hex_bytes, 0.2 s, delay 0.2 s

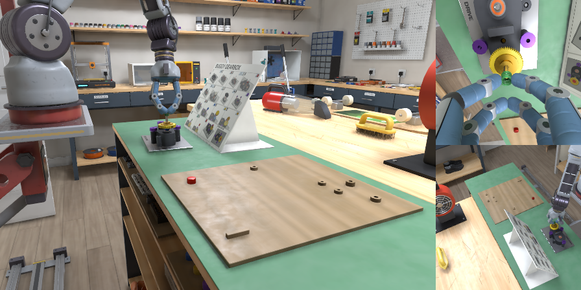R -159 161 993, 5 97 -23, 97 0 23, 10, tips 18 -15 146, 18 11 146, -18 5 147, -18 -8 146. Base. Camera 289, 0 27 96, 100 0 0

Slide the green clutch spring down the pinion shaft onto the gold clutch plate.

81680085A800800800FFF800800800800800800800800800800800800800800800
